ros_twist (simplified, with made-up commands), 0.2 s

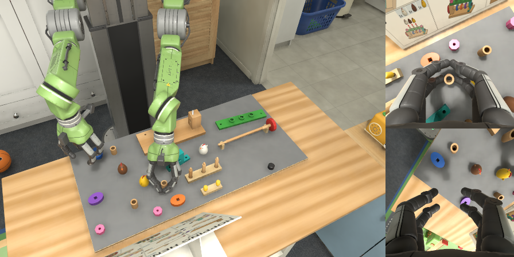R 503 -297 129, 0 0 -100, 73 68 0, 44, tips 18 -30 146, 18 30 146, -18 29 147, -18 -29 147. L 661 -109 48, 44 -24 -87, -47 -88 0, 0, tips 18 6 146, 18 -7 146, -18 -18 146, -18 16 146. Base. Camera 1131 -249 869, -59 30 -75, 43 90 2

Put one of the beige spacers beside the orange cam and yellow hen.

right_twist: {linear: {x: 0.000, y: 0.000, z: 0.000}, angular: {x: 0.00, y: 0.00, z: 0.00}}
right_gripper: {position: 0.043}
right_thumb: {thumb_x: 0.000, thumb_y: 0.000, thumb_z: 0.000}
right_index: {index_x: 0.000, index_y: 0.000, index_z: 0.000}
right_middle: {middle_x: 0.000, middle_y: 0.000, middle_z: 0.000}
right_ring: {ring_x: 0.000, ring_y: 0.000, ring_z: 0.000}
left_twist: {linear: {x: 0.001, y: 0.000, z: -0.020}, angular: {x: 0.00, y: 0.00, z: 0.00}}
left_gripper: {position: 0.000}
left_thumb: {thumb_x: 0.000, thumb_y: 0.000, thumb_z: 0.000}
left_index: {index_x: 0.000, index_y: 0.000, index_z: 0.000}
left_middle: {middle_x: 0.000, middle_y: 0.000, middle_z: 0.000}
left_ring: {ring_x: 0.000, ring_y: 0.000, ring_z: 0.000}
cmd_vel: {linear: {x: 0.000, y: 0.000}, angular: {z: 0.00}}
